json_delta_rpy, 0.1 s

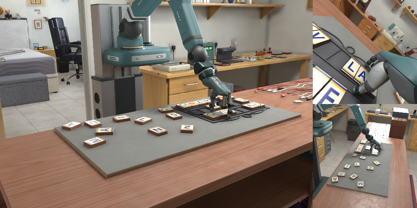R 635 28 31, 0 3 -100, 100 -3 0, 47, tips 15 5 125, 15 89 125, 7 44 67. Base. Camera 1416 -849 384, -78 57 -27, 59 81 -1

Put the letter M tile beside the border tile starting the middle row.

{"arm": {"grip": 0.51, "index": {"index_x": -0.4, "index_y": -0.9, "index_z": 0.1}, "middle": {"middle_x": 0.0, "middle_y": 0.0, "middle_z": 2.4}}}
